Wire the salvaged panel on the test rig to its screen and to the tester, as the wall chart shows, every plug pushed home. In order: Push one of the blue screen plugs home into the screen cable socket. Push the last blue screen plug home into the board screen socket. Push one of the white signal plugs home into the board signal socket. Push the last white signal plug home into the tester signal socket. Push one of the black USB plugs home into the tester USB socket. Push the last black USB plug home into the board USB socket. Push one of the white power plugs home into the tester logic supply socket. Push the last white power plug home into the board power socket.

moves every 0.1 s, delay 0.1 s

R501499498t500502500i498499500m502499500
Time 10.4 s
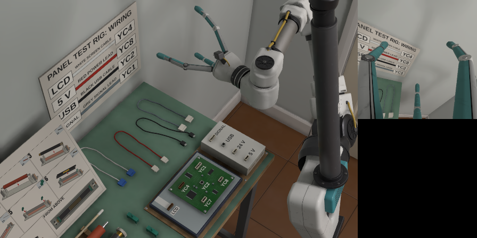C551 R501760529434507575575503566175t500404700i583548700m417548700e594744551

Rt500508500i492496501m508496501
Rt500517503i476486506m524486506
Rt500518503i472484506m528484506
Rt500519502i472484504m528484504
Rt500515500i472484501m528484501
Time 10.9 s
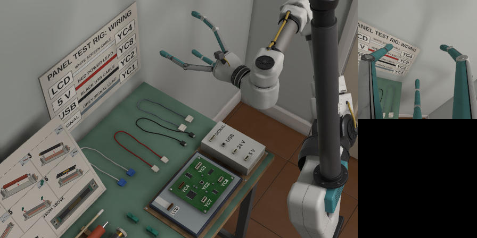C551 R501760529434507575575503566128t500423702i558533705m442533705e594744551

Rt500513499i478487499m522487499
Rt500513498i482489497m518489497
Rt500513498i488493496m512493496
Rt500510498i490494496m510494496
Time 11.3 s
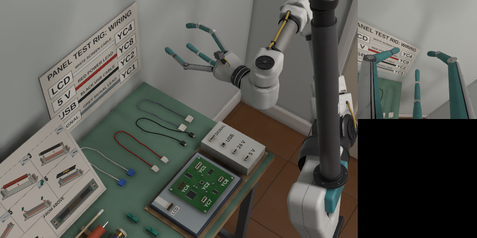C551 R501760529434507575575503566073t500441701i530517704m470517704e594744551

Ri493496497m507496497
hold
Ri498499499m502499499
hold
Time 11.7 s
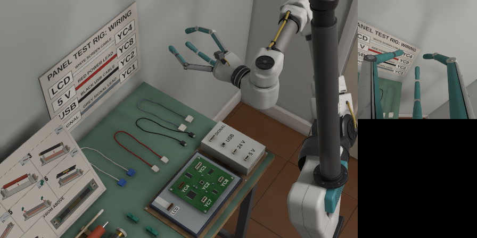C551 R501760529434507575575503566054t500449699i521512700m479512700e594744551

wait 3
R500498497
R501497497
hold
R501498497
hold
hold
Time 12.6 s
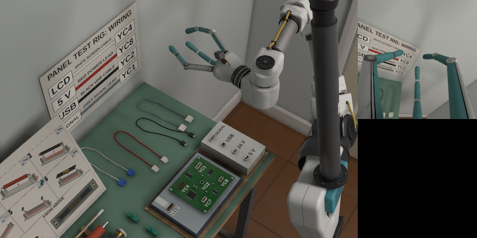C551 R502760529434507575575503566054t500449699i521512700m479512700e594743550

R501498498
R502493498e499502505
R503486497e499499506
R503479497501500501500e499494505
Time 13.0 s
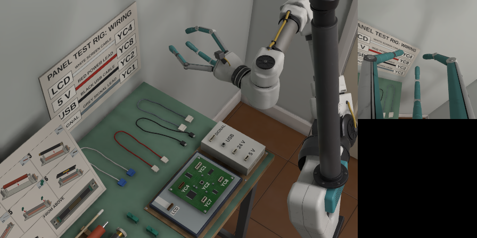C551 R502758529434507575575503566054t500449699i521512700m479512700e593743551

R503472496e501489504
R502467497e503485503
R502463498e505483503
R502463498e506481502
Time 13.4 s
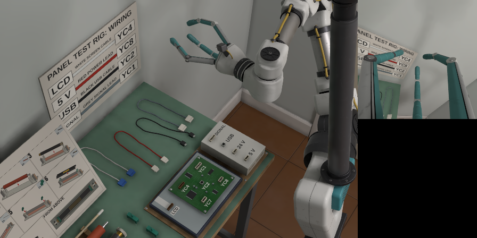C551 R503749528434506575575503566054t500449699i521512700m479512700e593738551

R501466498e506480502
R500469498e506479501
R500470498e506479501
R500470498e506479501
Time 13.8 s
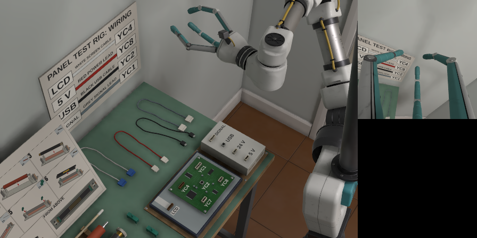C551 R503738528434506575575503566054t500449699i521512700m479512700e595731550

R500471499e506479501
R499471499e506479501
R499472499e505479501
R499472499e505479501
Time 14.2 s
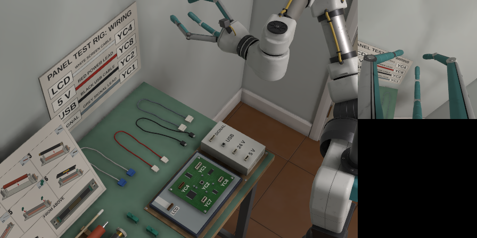C551 R503730528434506575575503566054t500449699i521512700m479512700e596723550

R499471498e504479502
R500471498e504479502
R500471498e504479502
R500472499e504480502
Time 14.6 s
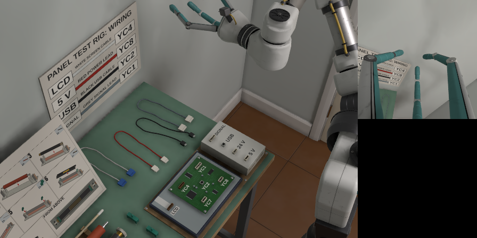C551 R502721528434506575575503566054t500449699i521512700m479512700e597716549

R499474499e503481503
R499473499e502481503
R499473499500500500500e501481503
R499473499e501481504
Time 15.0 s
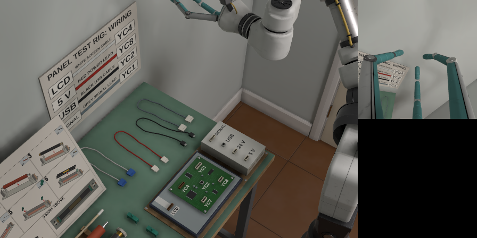C551 R502713528434506575575503566054t500449699i521512700m479512700e597709549

R499477498e500482504
R499482499e499487505
R500489498500500499500e498494505
R500495499
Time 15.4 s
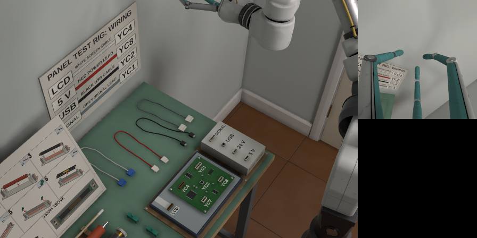C551 R502707529434507575575503566054t500449699i521512700m479512700e596704550

hold
R500498498500500500500
hold
hold
hold
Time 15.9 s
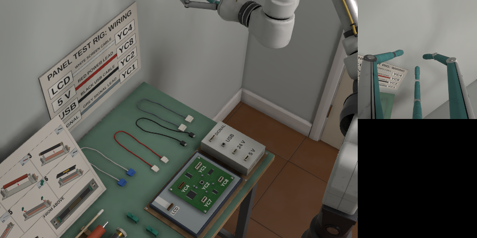C551 R501707529434507575575503566054t500449699i521512700m479512700e595704550

R501498498
B497505500
B491516500
B483530500
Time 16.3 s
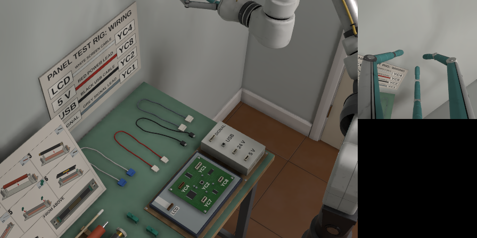C551 R502707528434508575575503566054t500449699i521512700m479512700e595704547

B476542500
B472550500
B471552500
B473547500
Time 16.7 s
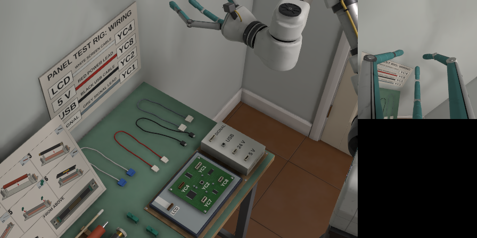C551 R501706503434507575575503566054t500449699i521512700m479512700e593703524

B477537500
B485524499
B493510499
hold
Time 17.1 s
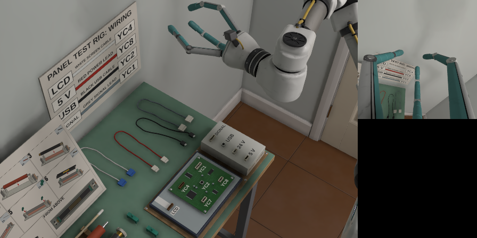C551 R502706488434507575575502566054t500449699i521512700m479512700e597705513

hold
hold
hold
hold
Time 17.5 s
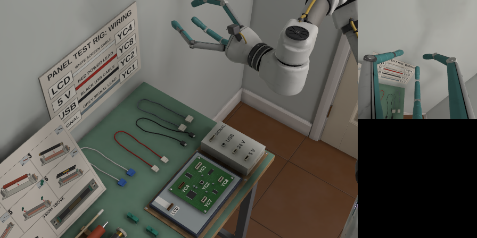C551 R503707493434507575575503566054t500449699i521512700m479512700e597704514

hold
hold
hold
hold
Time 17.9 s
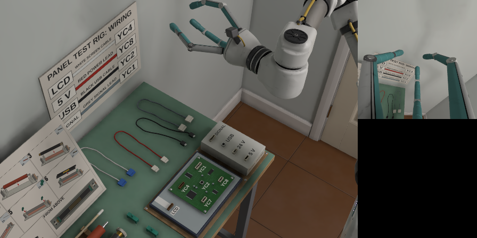C551 R502706491434507575575503566054t500449699i521512700m479512700e596704512

hold
R500500498 B500500500
R498503497498500501500
R495511495495499502500
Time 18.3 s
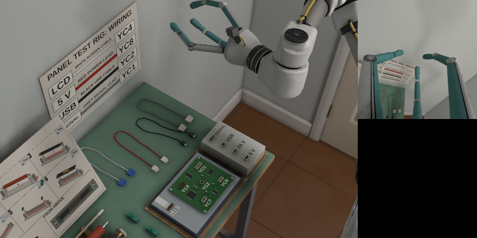C551 R502707491434507575575503566054t500449699i521512700m479512700e596704512

R491521494491499503500e494509503
R487532493486499505500e490512503
R483543491482499506500e486515503
R480554488477500507500e481521504
